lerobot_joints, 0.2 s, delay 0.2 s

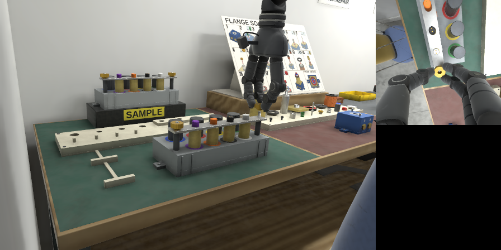R joints 135 31 -124 137 -58 19 -157, 528 -128 140, 1 0 -100, 97 -23 2, 15, tips 0 -20 176, 15 19 178, -15 17 178. Torso joints 606. Base. Camera 55 386 268, 81 -51 -28, -52 -85 4
{"j1.pos": 134.8, "j2.pos": 31.5, "j3.pos": -124.1, "j4.pos": 136.9, "j5.pos": -58.3, "j6.pos": 19.1, "j7.pos": -156.9, "grip.pos": 10, "thumb_x.pos": 0.0, "thumb_y.pos": -19.8, "thumb_z.pos": 175.6, "index_x.pos": 15.2, "index_y.pos": 18.6, "index_z.pos": 177.8, "middle_x.pos": -15.2, "middle_y.pos": 17.5, "middle_z.pos": 177.6, "t1.pos": 605.9, "forward.pos": 0.0, "left.pos": 0.0, "turn_left.pos": 0.0}

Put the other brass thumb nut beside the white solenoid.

{"j1.pos": 134.3, "j2.pos": 31.3, "j3.pos": -124.6, "j4.pos": 137.0, "j5.pos": -58.0, "j6.pos": 18.2, "j7.pos": -156.9, "grip.pos": 1, "thumb_x.pos": 0.0, "thumb_y.pos": -9.9, "thumb_z.pos": 171.8, "index_x.pos": 15.2, "index_y.pos": 9.2, "index_z.pos": 175.3, "middle_x.pos": -15.2, "middle_y.pos": 9.6, "middle_z.pos": 175.1, "t1.pos": 605.3, "forward.pos": 0.1, "left.pos": 0.1, "turn_left.pos": 0.0}
